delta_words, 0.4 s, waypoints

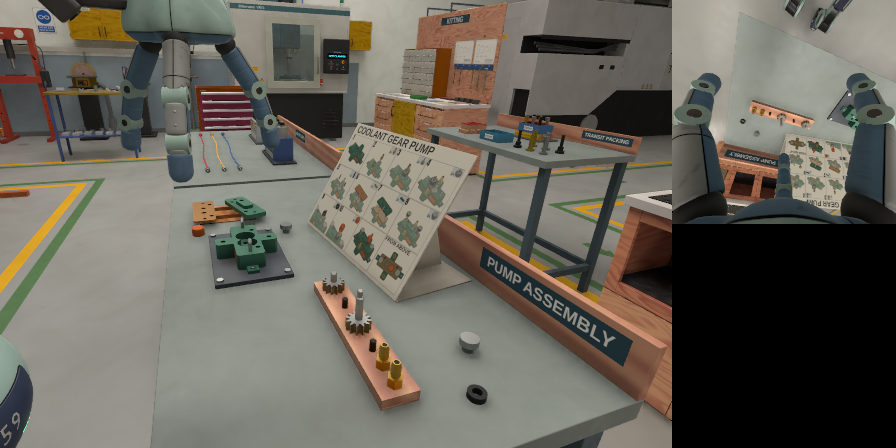R -133 76 378, 0 100 0, -17 0 98, 142, tips 0 -82 147, 71 41 147, -71 41 147. Base. Camera 409, 1 38 92, 100 -2 0

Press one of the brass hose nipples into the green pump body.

R right 3 down 1 away 3 tipaway 0 B555547587
